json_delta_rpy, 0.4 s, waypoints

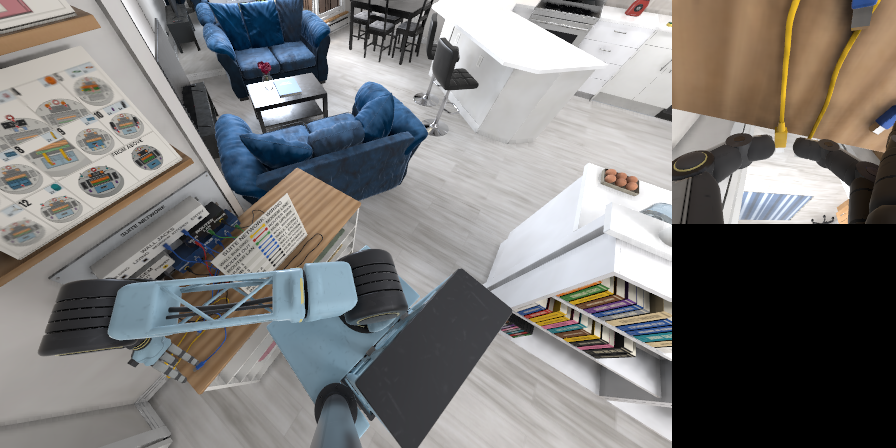R 461 656 839, -21 18 -96, -86 -50 10, 19, tips 0 -22 158, 30 124 158, 0 20 160, -30 125 157. Base. Camera -7 158 1898, 41 -35 -84, -65 -76 0

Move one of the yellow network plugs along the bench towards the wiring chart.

{"arm": {"position": {"x": -0.3, "y": 0.3, "z": -11.3}, "rotation": {"roll": 0.1, "pitch": -0.1, "yaw": 0.0}, "thumb": {"thumb_x": 0.0, "thumb_y": 0.2, "thumb_z": 0.4}, "index": {"index_x": 0.0, "index_y": 1.5, "index_z": -0.8}, "middle": {"middle_x": 0.0, "middle_y": 0.7, "middle_z": 0.2}, "ring": {"ring_x": 0.0, "ring_y": 0.9, "ring_z": 0.3}}}
